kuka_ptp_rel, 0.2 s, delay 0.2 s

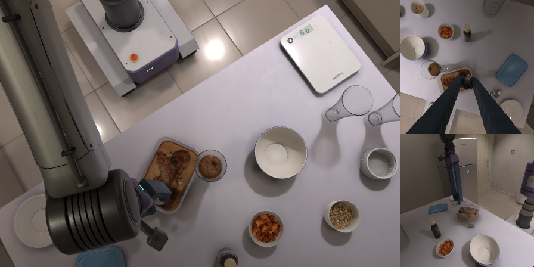R joints 18 60 61 1 59 -27, 897 -265 179, 0 2 -100, 16 -99 -2, 20. Torso joints 270. Camera 945 -158 985, -15 9 -98, 55 84 0

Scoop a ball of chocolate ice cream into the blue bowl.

PTP_REL {A1 3.81, A2 3.44, A3 -6.04, A4 6.27, A5 5.99, A6 -1.81}
GRIP(0.0)
